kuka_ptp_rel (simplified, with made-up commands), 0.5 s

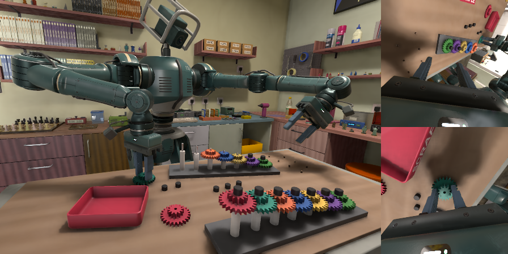R joints 88 65 -103 117 -97 77 -53, 389 -280 35, 0 1 -100, -96 -27 0, 32. L joints 88 16 -99 18 137 -104 -25, 585 181 136, -33 -59 -74, -38 -64 67, 60. Torso joints 429. Base. Camera 864 -470 278, -78 59 -20, 60 80 2

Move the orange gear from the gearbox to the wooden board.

R: PTP_REL {A1 -0.43, A2 -0.08, A3 -0.16, A4 -0.16, A5 -0.43, A6 -0.47, A7 -0.01}
R: GRIP(46.4)
L: PTP_REL {A1 -0.01, A2 -0.05, A3 0.00, A4 -0.08, A5 -0.01, A6 -0.03, A7 -0.02}
